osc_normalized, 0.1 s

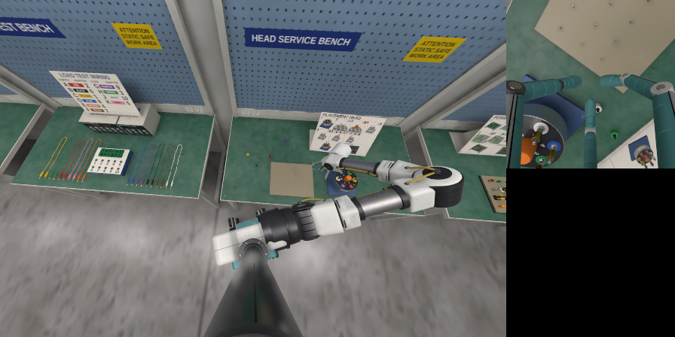R 274 -528 149, 1 0 -100, 97 -23 1, 28, tips 0 -21 199, 18 10 200, -18 10 199. Base. Camera 28 -27 1179, 35 -9 -93, -26 -96 -1

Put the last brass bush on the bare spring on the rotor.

[0.049, 0.135, -0.023, -0.002, 0.002, 0.013, 0.68, 0.000, 0.000, 0.000, 0.000, 0.000, 0.000, 0.000, 0.000, 0.000, 0.000, 0.000, 0.000]
